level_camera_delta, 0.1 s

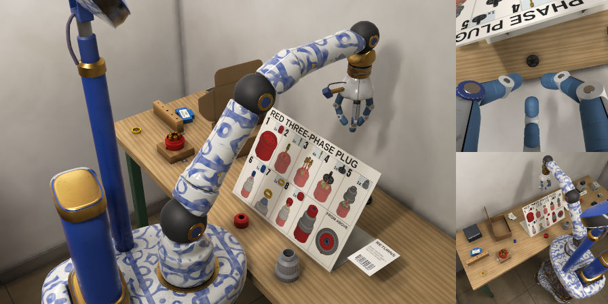R 324 812 1228, 1 100 0, 13 0 99, 26, tips 0 -21 147, 18 10 146, -19 10 146. Base. Camera 1980, -1 59 80, 100 2 0

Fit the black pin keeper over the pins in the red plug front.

R500500501500500500501t500500500i500500500m500500500 B500500500
